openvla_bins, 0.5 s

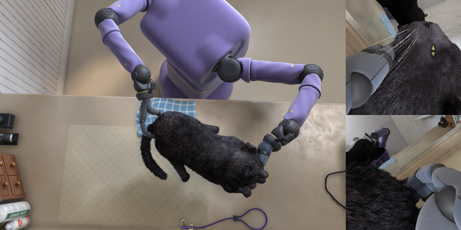R -46 47 1000, 73 65 19, -65 75 -8, 54, tips -12 8 99, 26 78 106, 7 78 106. L 222 152 902, -97 1 -22, 3 -99 -17, 25, tips 51 -89 63, 26 -129 85, 7 -129 85. Camera 1199, 0 -23 -97

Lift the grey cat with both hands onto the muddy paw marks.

185 136 157 129 127 124 122 128 127 128 128 128 128 128 128 127 187 132 156 128 126 123 106 128 129 128 128 130 130 128 130 129
